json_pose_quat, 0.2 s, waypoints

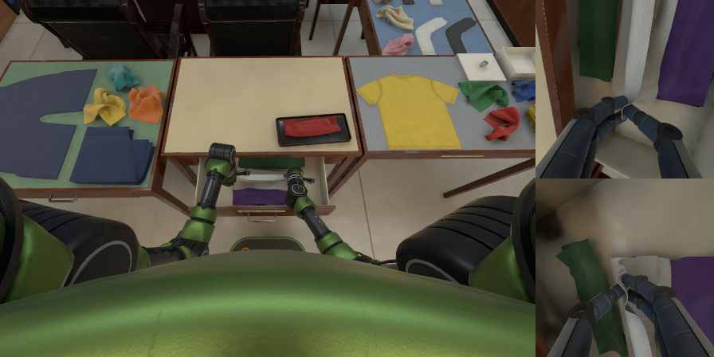R 468 -112 688, 38 0 -93, -92 12 -37, 0, tips 0 -5 146, 12 4 148, -12 5 147. L 451 155 751, 38 1 -92, -92 0 -38, 0, tips 0 6 146, 12 -5 148, -12 -3 148. Base. Head 0 69. Camera 88 0 1638, 36 0 -93, 0 -100 0
{"right": {"position": [0.468, -0.112, 0.688], "rotation": [0.145, -0.650, 0.735, -0.127], "gripper": 0.000, "thumb": [0.000, -0.005, 0.146], "index": [0.012, 0.004, 0.148], "middle": [-0.012, 0.005, 0.147]}, "left": {"position": [0.451, 0.155, 0.751], "rotation": [0.141, -0.695, 0.692, -0.136], "gripper": 0.000, "thumb": [0.000, 0.006, 0.146], "index": [0.012, -0.005, 0.148], "middle": [-0.012, -0.003, 0.148]}, "base": [0.000, 0.000, 0.000], "head": [0.000, 1.198]}

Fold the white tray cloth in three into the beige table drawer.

{"right": {"position": [0.457, -0.111, 0.716], "rotation": [0.137, -0.642, 0.745, -0.120], "thumb": [0.000, 0.010, 0.138], "index": [0.012, -0.009, 0.142], "middle": [-0.012, -0.009, 0.141]}, "left": {"position": [0.449, 0.159, 0.750], "rotation": [0.145, -0.694, 0.691, -0.140], "gripper": 0.001, "thumb": [0.000, -0.009, 0.139], "index": [0.012, 0.008, 0.142], "middle": [-0.012, 0.010, 0.142]}, "head": [0.006, 1.198]}
